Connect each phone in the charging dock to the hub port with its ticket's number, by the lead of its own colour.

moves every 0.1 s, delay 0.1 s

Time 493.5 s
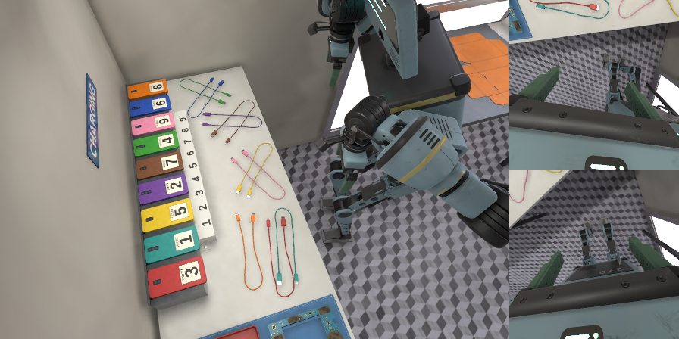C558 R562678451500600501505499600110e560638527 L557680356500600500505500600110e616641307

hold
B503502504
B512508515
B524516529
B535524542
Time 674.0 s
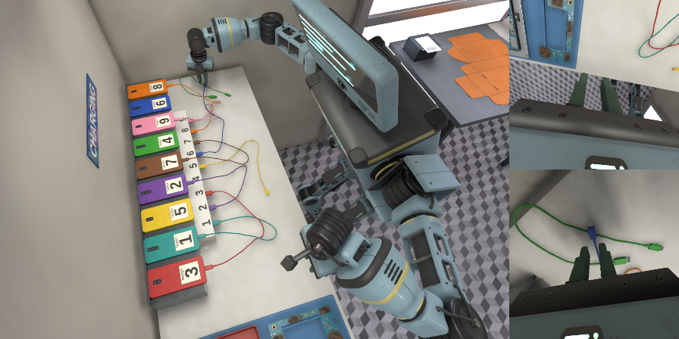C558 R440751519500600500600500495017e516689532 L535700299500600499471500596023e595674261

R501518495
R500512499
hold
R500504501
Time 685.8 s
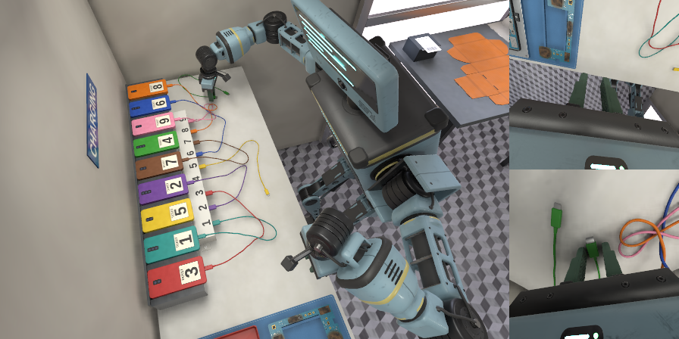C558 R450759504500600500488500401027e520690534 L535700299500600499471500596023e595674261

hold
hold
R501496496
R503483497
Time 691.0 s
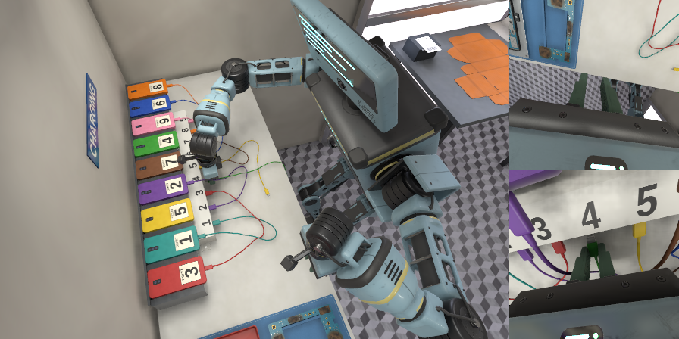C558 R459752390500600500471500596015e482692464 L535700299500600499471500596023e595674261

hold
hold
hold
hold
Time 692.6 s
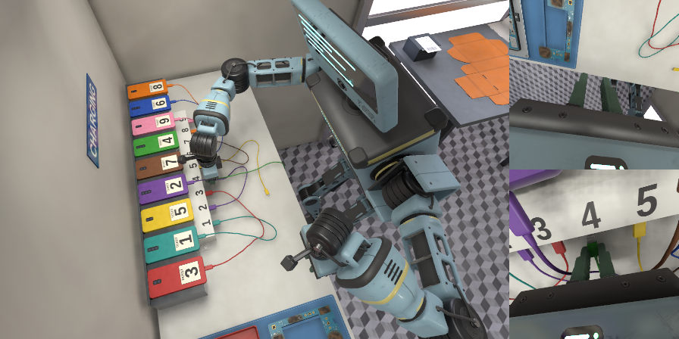C558 R459752390500600500471500596015e482692464 L535700299500600499471500596023e595674261

hold
hold
hold
hold
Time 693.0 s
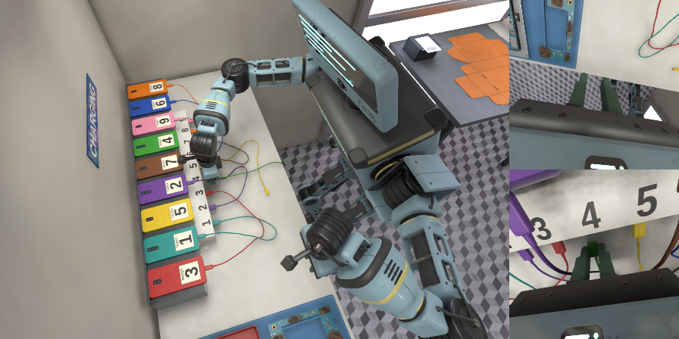C558 R459752390500600500471500596015e482692464 L535700299500600499471500596023e595674261

hold
hold
hold
hold
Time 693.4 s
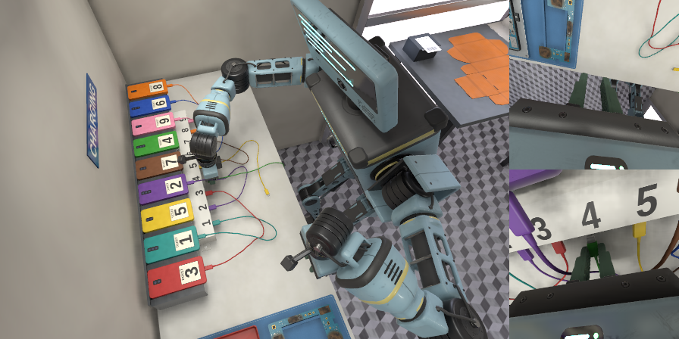C558 R459752390500600500471500596015e482692464 L535700299500600499471500596023e595674261

hold
hold
hold
hold
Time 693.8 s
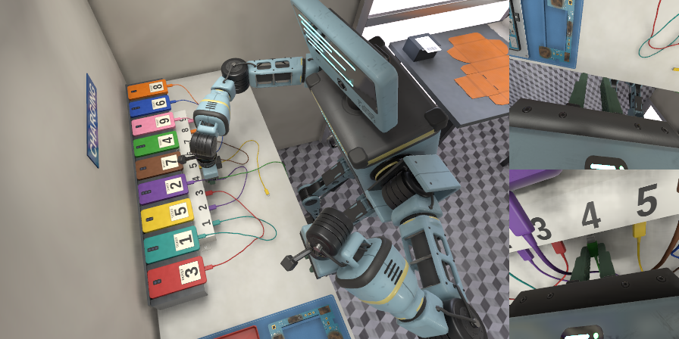C558 R459752390500600500471500596015e482692464 L535700299500600499471500596023e595674261

hold
hold
hold
hold
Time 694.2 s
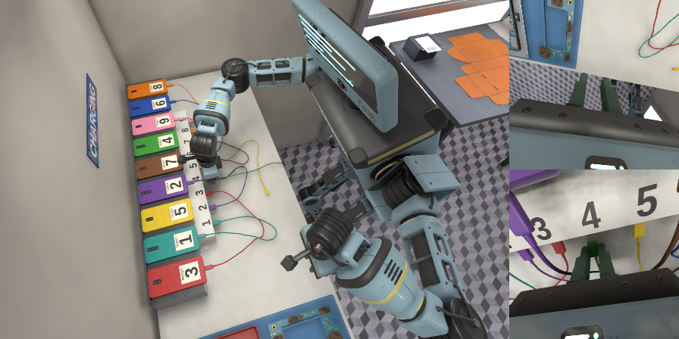C558 R459752390500600500471500596015e482692464 L535700299500600499471500596023e595674261

hold
R497500503
R493500506
R491500504
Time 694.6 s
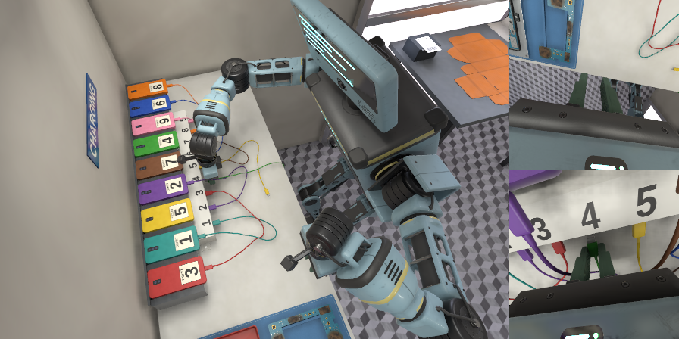C558 R459752390500600500471500596015e482692464 L535700299500600499471500596023e595674261

R492500500
R490500497500500501500
R488499496499500502500
R485500495499500503500
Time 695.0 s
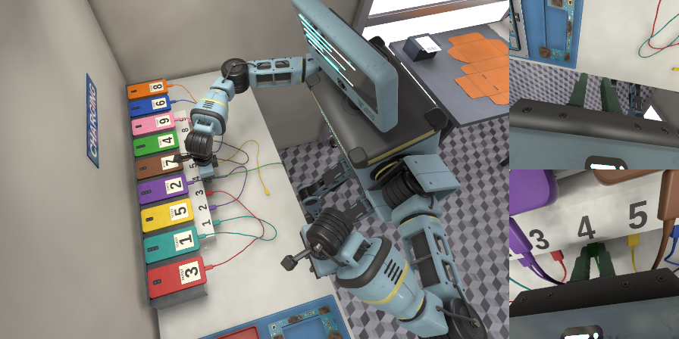C558 R455752391500600500471500596015e482692464 L535700299500600499471500596023e595674261

R482500495498501504500
R483500495498501505500
R487500496
R493500498498500502500
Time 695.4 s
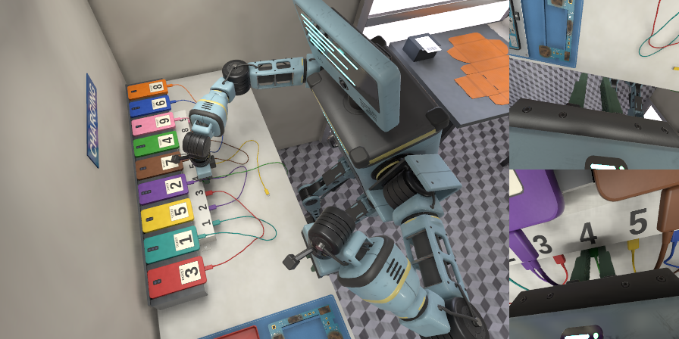C558 R454752391500600501471500596015e482692462 L536699299499600499472501596023e595674261

R499500500499501500500
R500500500
R500500500
hold
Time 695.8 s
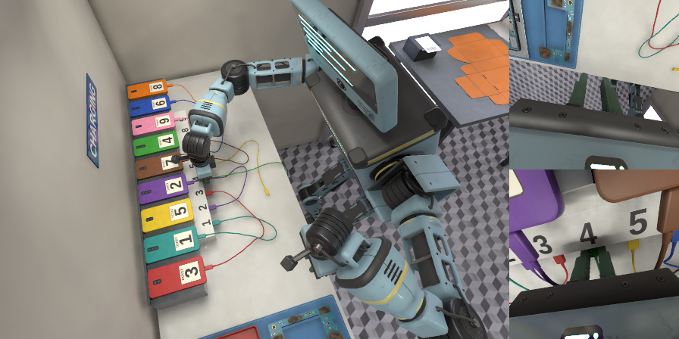C558 R454752391501600500471500596015e482692462 L535700299500600499471500596023e595674261

hold
hold
hold
R501499500
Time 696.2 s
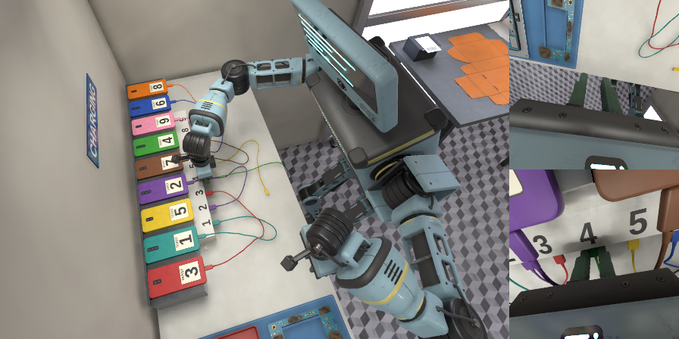C558 R454752391500600500471500596015e482692462 L535700299500600499471500596023e595674261

R501499501
hold
hold
hold
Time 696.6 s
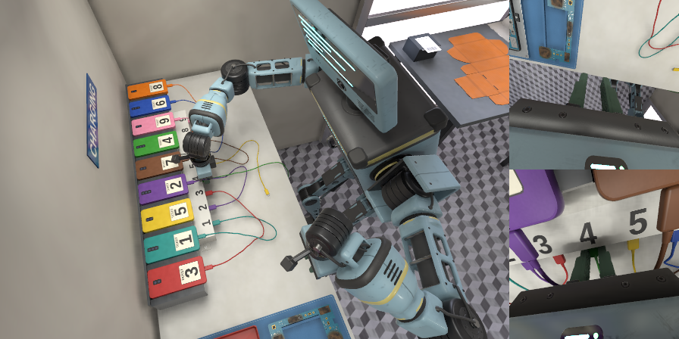C558 R454752391500600500471500596015e482692463 L535700299500600499471500596023e595674261

hold
R500500500499500500510
R500500500500500500506
hold
hold
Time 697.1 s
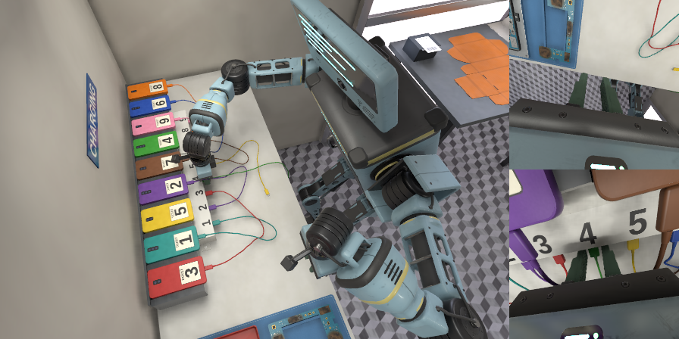C558 R454752391500600500471500596022e482692463 L535700299500600499471500596023e595674261

hold
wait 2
R500500499500500500479
hold
hold
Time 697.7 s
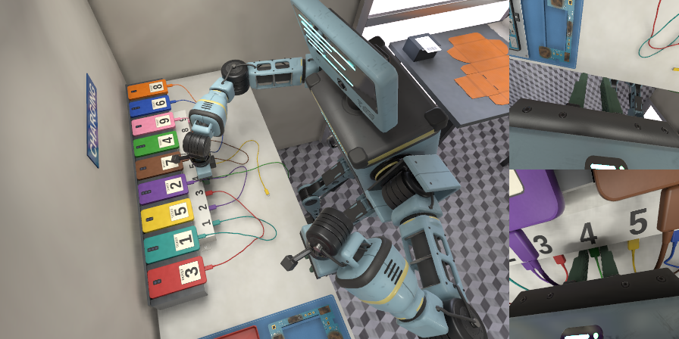C558 R454752391500600500472500596016e482692462 L535700299500600499471500596023e595674261

R500500500
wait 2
R497500499499500501500
R494501498499500502500
R489501497499500503500
R485501496
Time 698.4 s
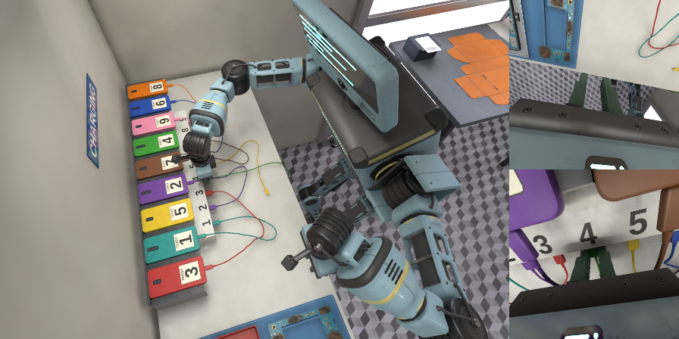C558 R454752391500600500471500596015e482692462 L535700299499600499471500596023e595674261

R485501495498501504500
R486501496498501504500
R492501498498501503500e499496502
R498500499499501501500
